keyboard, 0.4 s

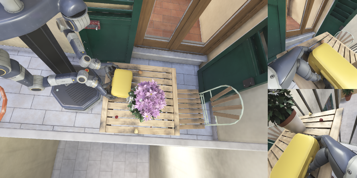R -24 974 317, 81 47 35, 22 31 -93, 96, tips 1 -5 123, 27 113 121, 9 112 124, -10 40 65, -21 39 59. L -20 979 434, 61 53 -59, -61 -16 -78, 84, tips 15 1 124, 25 -100 124, 7 -95 125, -10 -40 67, -21 -39 60. Camera 1710, 12 94 31, 99 -13 0

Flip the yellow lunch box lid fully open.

R> a1 r6 w3 i6 e2 j2 x1 thumb 0 -6 -2 index 1 5 -2 middle -1 3 -1 ring 0 0 -2 little 1 1 -1 L> f1 x16
